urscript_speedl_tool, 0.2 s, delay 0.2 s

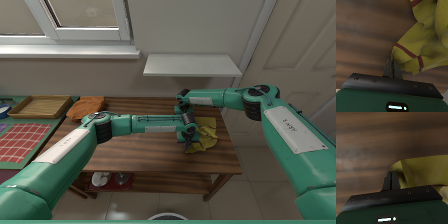R 102 667 590, 5 100 6, 100 -5 5, 2. L 109 668 387, 8 100 -1, 100 -8 -1, 5. Base. Head 0 45. Camera 681, 0 71 71, 100 0 0

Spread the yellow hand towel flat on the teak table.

speedl(in_tool([-0.024, 0.000, -0.030, 0.08, -0.09, 0.21]), a=5) # right
rq_move(255) # right
speedl(in_tool([-0.027, -0.021, -0.036, 0.10, -0.02, 0.22]), a=5) # left
rq_move(240) # left
set_base([0.000, 0.000, 0.00])
set_head([0.00, 0.00])
